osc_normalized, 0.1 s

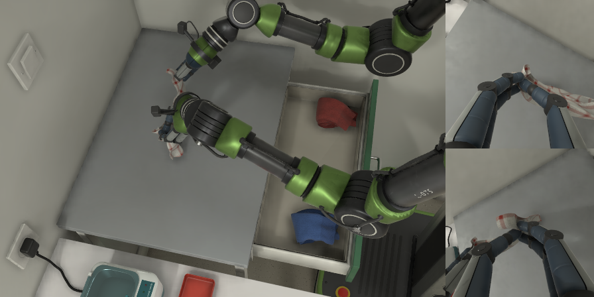R 694 -87 328, 57 5 -82, -23 -95 -22, 0, tips 0 -5 144, 12 4 146, -12 3 146. L 687 62 288, 55 2 -83, 32 -93 19, 0, tips 0 8 146, 12 -2 146, -12 -4 147. Base. Camera 304 627 1277, 20 -48 -85, -96 -28 -7

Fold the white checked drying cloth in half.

[-0.084, -0.002, -0.043, -0.006, 0.071, -0.001, 1.00, 0.000, 0.000, 0.000, 0.000, 0.000, 0.000, 0.000, 0.000, 0.000, -0.084, -0.005, -0.049, -0.004, 0.073, 0.006, 1.00, 0.000, 0.000, 0.000, 0.000, 0.000, 0.000, 0.000, 0.000, 0.000, 0.000, 0.000, 0.000]
